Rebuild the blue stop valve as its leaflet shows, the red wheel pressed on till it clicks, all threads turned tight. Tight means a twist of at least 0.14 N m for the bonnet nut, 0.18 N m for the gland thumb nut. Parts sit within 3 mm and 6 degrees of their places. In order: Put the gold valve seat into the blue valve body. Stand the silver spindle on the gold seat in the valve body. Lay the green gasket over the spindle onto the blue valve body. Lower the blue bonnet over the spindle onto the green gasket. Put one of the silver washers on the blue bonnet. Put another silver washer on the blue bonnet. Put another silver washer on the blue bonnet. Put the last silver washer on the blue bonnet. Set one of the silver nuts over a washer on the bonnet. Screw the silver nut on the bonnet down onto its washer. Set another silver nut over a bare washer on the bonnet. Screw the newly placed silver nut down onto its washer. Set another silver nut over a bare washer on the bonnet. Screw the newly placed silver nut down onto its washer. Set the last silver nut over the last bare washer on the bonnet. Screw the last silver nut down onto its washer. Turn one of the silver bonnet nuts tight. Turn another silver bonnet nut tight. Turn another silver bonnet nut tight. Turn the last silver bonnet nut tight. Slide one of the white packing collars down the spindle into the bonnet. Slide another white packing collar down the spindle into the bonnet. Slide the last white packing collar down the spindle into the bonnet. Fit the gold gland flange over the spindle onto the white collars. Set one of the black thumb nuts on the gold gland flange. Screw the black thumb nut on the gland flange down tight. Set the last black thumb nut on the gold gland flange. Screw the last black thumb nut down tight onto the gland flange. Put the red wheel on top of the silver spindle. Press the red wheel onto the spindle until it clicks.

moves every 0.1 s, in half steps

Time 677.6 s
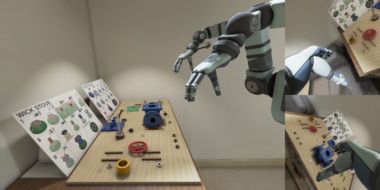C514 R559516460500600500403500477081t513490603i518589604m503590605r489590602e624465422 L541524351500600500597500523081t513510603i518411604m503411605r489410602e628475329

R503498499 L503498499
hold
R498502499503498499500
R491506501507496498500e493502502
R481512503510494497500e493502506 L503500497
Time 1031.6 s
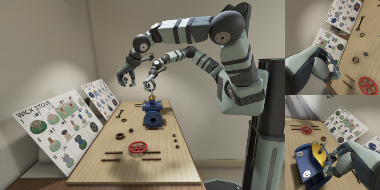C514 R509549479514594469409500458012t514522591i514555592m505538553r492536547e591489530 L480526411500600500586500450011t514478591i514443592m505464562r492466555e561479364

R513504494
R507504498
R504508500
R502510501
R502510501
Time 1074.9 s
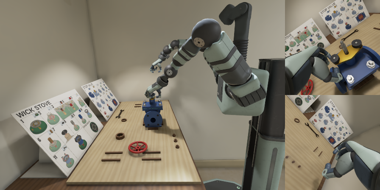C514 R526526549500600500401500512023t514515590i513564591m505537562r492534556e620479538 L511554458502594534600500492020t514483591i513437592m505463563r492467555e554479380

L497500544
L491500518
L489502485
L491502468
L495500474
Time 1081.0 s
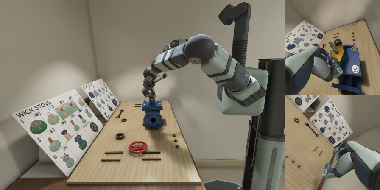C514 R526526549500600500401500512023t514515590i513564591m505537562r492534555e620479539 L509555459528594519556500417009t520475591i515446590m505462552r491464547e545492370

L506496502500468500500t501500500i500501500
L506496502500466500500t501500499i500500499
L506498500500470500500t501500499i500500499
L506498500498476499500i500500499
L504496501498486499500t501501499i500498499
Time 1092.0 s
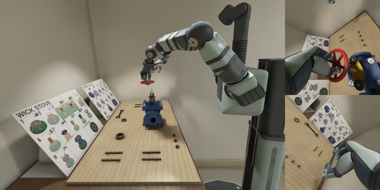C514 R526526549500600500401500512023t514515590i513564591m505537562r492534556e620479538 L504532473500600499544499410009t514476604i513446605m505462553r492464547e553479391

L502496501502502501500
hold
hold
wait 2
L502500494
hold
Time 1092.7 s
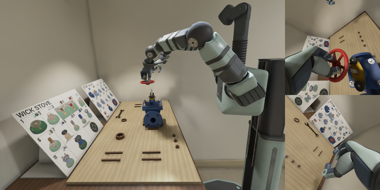C514 R526526549500600500401500512023t514515590i513564591m505537562r492534556e620479538 L504532473500600500543500410009t514476604i513446605m505462553r492464547e553479391

hold
hold
L513504488
L523510479499500502500
L526512478
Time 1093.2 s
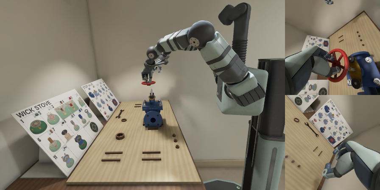C514 R526526550500600500401500512023t514515590i513564591m505537562r492534556e620479538 L507534471500600499543500410009t514476604i513446605m505462553r492464547e554479388

L522512483
L516514487498500499500
L510514491
L506510496
L503508497
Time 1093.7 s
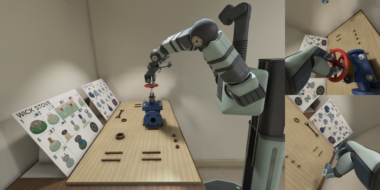C514 R526526549500600500401500512023t514515590i513564591m505537562r492534556e620479538 L510537468500600499543499410009t514476604i513446605m505462553r492464547e554478385

L501508496
L501510496
L503510499
L503510499
Lt501485496
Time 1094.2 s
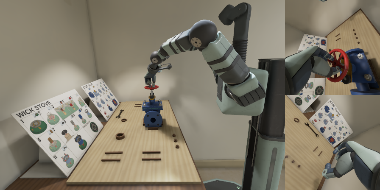C514 R526526549500600500401500512023t514515590i513564591m505537562r492534556e620479538 L510540468500600499543499410009t514475604i513446605m505462553r492464547e553479385

hold
hold
hold
L501502496t500492498i501508498
Lt500500499i500501500
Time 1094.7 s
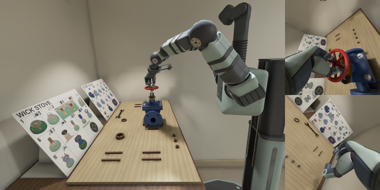C514 R526526549500600500401500512023t514515590i513564591m505537562r492534556e620479538 L510541468499600499543499410009t513476604i513445605m505462553r492464547e553479384

L501502498t500501500i500499500
hold
L503496497t500501500i500499500
L503494497
L501490496t500503500i500497500
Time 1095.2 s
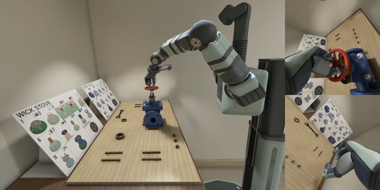C514 R526526549500600500401500512023t514515590i513564591m505537562r492534556e620479538 L510541468500600499543499410013t513478604i513443605m505462553r492464547e553479385

L501484498t500503500
L503480499
L503482499m500500501r500500501
Lt500501500m500501504r500501504
L501496496m500501506
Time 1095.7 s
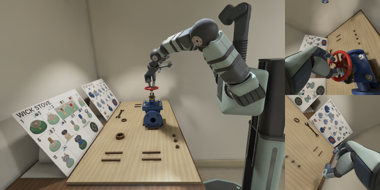C514 R526526549500600500401500512023t514515590i513564591m505537562r492534556e620479538 L510537468499600499543499410017t513481604i513440605m505463554r492465548e554478385

L501498496m500501506r500501505
Li499500500m500500505r500501505
Lt499499500i499501500m500500504r500501505
L501498498t499496500i499505500
L498498499i500505500r500500501
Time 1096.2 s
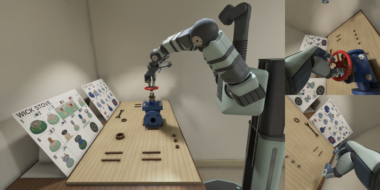C514 R526526549500600500401500512023t514515590i513564591m505537562r492534556e620479538 L510537468499600499543499410015t513480604i512441605m505464562r492466555e554478385

Lt500496500i500506500
Lt500496500i500506500
Li500506500
L503500497t500497500i501506500
L503502497t500496500
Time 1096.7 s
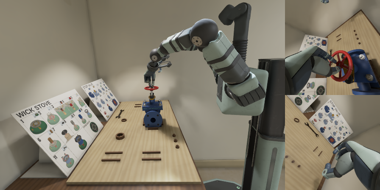C514 R526526549500600500401500512023t514515590i513564591m505537562r492534556e620479538 L510537468500600499543499410005t512475604i513450606m505464562r492466555e554478385

L501504496t500496500
L501506498t500496500
L501508498t500497499i500504498
L501510498t501489496i502512495m500500498r500500498
L501514496t500499500i500499500m500499500r499500500
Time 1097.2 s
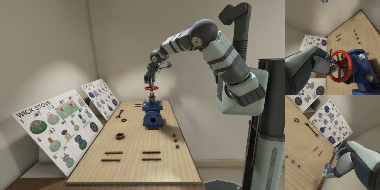C514 R526526549500600500401500512023t514515590i513564591m505537562r492534556e620479538 L509538469499600499543500410000t513468603i514456604m505464562r492466555e554479385

L504516495i499496501r500500501
L504518495t501495498i501505498m499500500r500500501
L502524494t502483492i503517491m500500497r500500498
L502528494t504474486i506526484
L502532494t504475486
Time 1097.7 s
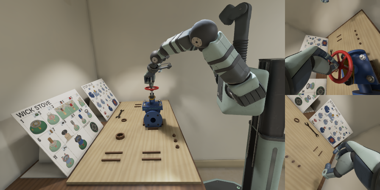C514 R526526549500600500401500512023t514515590i513564591m505537562r492534556e619479538 L509539469498600500543501410000t512464602i515458603m505463560r491466554e553479385

L506534491t505474485i505525484m500500497r500500498
L504538491t505475486i505523485r500500498
L504540491t505478489i505521488m500500497r500500498e483516500
L499500497500500500500t505482491i503517490r500500498e499500502
Lt505483492i503516491m500500498r500500498
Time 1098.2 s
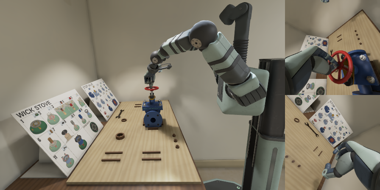C514 R526526549500600500401500512023t514515590i513564591m505537562r492534556e619479539 L509539469498600501543502410000t509463601i515459603m505463556r491466551e553479385

Li503516491m500500498r500500498
Lm500500498r500499498
Lm500500498r500499498
Lm500499498
L503498497t504509503i498490503m500500506r500501505
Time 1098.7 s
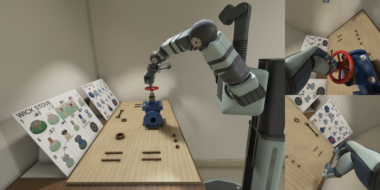C514 R526526549500600500401500512023t514515590i513564591m505537562r492534555e620479538 L509539469498600501543502410000t508462601i515460603m505463553r491465548e553479384

L505484493496502499500t504512503i497487503
L508466490494502498500t503514502i498485502
L506450490i499490501r500500504
L506442485m500500502
L504446469
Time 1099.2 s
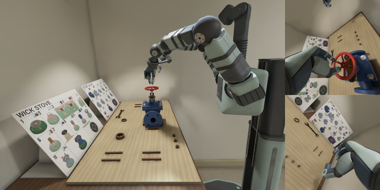C514 R526526549500600500401500512023t514515590i513564591m505537562r492534556e620479538 L510529467499600499542499409011t512477604i513444605m505463560r491466555e557476384

L503452449t501500500
L501450423m500500501
L502448404
L504454405
L503462422
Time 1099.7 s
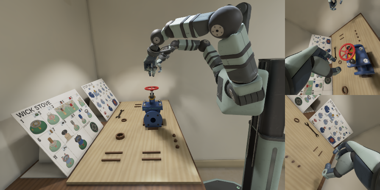C514 R526526549500600500401500512023t514515590i513564591m505537562r492534556e620479539 L510516447499600499542500409011t513477604i513444606m505463562r491466556e566474370

L502472447
L501482470
L501492487
Lt500500501
hold
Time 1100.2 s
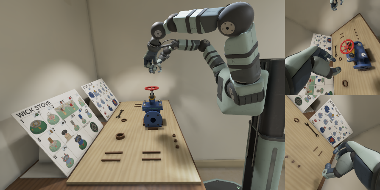C514 R526526549500600500401500512023t514515590i513564591m505537562r492534556e619479538 L510512439499600499542499409011t513477604i513444606m505463562r491466556e569473366

hold
hold
hold
hold
hold
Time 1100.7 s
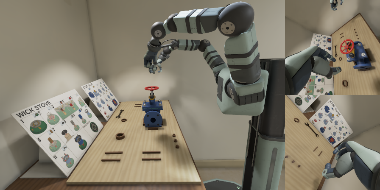C514 R526526549500600500401500512023t514515590i513564591m505537562r492534556e620479538 L510512439499600499542499409011t513477605i513444606m505463562r491466556e569473366

hold
hold
hold
hold
hold
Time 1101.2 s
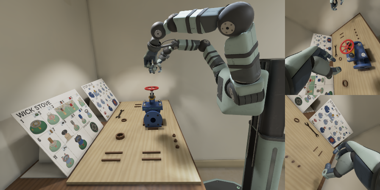C514 R526526549500600500401500512023t514515590i513564591m505537562r492534556e620479538 L510512439499600499542499409011t513477605i513444606m505463562r491466556e569473366

done
